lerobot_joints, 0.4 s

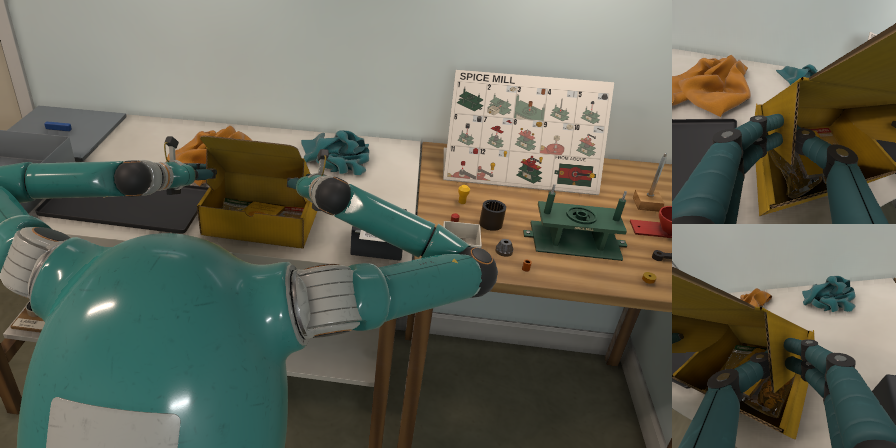R joints 74 69 -34 136 -147 66 -21, 572 -116 950, 83 39 -40, 35 -92 -18, 3, tips 0 -12 146, 12 8 147, -12 8 146. L joints 88 77 -53 136 -153 62 -3, 575 118 947, 85 -35 -39, -29 -93 22, 0, tips 0 9 146, 12 -8 147, -12 -8 146. Torso joints 346. Base. Camera -647 -346 1702, 81 11 -57, 15 -99 3
{"right_j1.pos": 74.3, "right_j2.pos": 69.2, "right_j3.pos": -33.6, "right_j4.pos": 135.5, "right_j5.pos": -146.6, "right_j6.pos": 65.5, "right_j7.pos": -21.0, "right_grip.pos": 2, "right_thumb_x.pos": 0.0, "right_thumb_y.pos": -11.9, "right_thumb_z.pos": 146.4, "right_index_x.pos": 11.5, "right_index_y.pos": 8.0, "right_index_z.pos": 146.7, "right_middle_x.pos": -11.5, "right_middle_y.pos": 8.0, "right_middle_z.pos": 146.4, "left_j1.pos": 88.2, "left_j2.pos": 77.0, "left_j3.pos": -53.1, "left_j4.pos": 136.4, "left_j5.pos": -152.9, "left_j6.pos": 61.6, "left_j7.pos": -2.8, "left_grip.pos": 0, "left_thumb_x.pos": 0.0, "left_thumb_y.pos": 9.1, "left_thumb_z.pos": 145.8, "left_index_x.pos": 11.5, "left_index_y.pos": -7.9, "left_index_z.pos": 146.6, "left_middle_x.pos": -11.5, "left_middle_y.pos": -7.9, "left_middle_z.pos": 146.1, "t1.pos": 346.2, "forward.pos": 0.0, "left.pos": 0.0, "turn_left.pos": 0.0}

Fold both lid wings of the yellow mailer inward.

{"right_j1.pos": 70.9, "right_j2.pos": 70.3, "right_j3.pos": -33.7, "right_j4.pos": 136.4, "right_j5.pos": -150.7, "right_j6.pos": 61.3, "right_j7.pos": -22.8, "right_grip.pos": 18, "right_thumb_x.pos": 0.0, "right_thumb_y.pos": -21.3, "right_thumb_z.pos": 145.8, "right_index_x.pos": 11.5, "right_index_y.pos": 21.2, "right_index_z.pos": 146.7, "right_middle_x.pos": -11.5, "right_middle_y.pos": 19.0, "right_middle_z.pos": 146.9, "left_j1.pos": 84.7, "left_j2.pos": 77.4, "left_j3.pos": -53.2, "left_j4.pos": 137.6, "left_j5.pos": -159.6, "left_j6.pos": 59.5, "left_j7.pos": -2.0, "left_grip.pos": 0, "left_thumb_x.pos": 0.0, "left_thumb_y.pos": 1.9, "left_thumb_z.pos": 142.2, "left_index_x.pos": 11.5, "left_index_y.pos": -3.4, "left_index_z.pos": 144.9, "left_middle_x.pos": -11.5, "left_middle_y.pos": -3.0, "left_middle_z.pos": 144.2, "t1.pos": 346.2, "forward.pos": 0.0, "left.pos": 0.0, "turn_left.pos": 0.0}
